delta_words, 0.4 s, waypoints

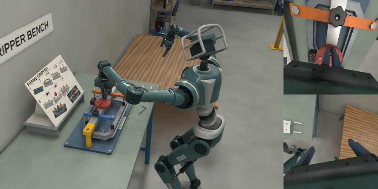R 207 831 2083, -32 92 24, -14 -30 94, 110. L -190 917 1489, 0 100 -1, 96 0 -26, 8. Base. Camera 1086, 2 51 86, 100 -5 0

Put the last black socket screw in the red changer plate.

R left 1 L down 3 cw 51 tipright 1 close 7 B500500500
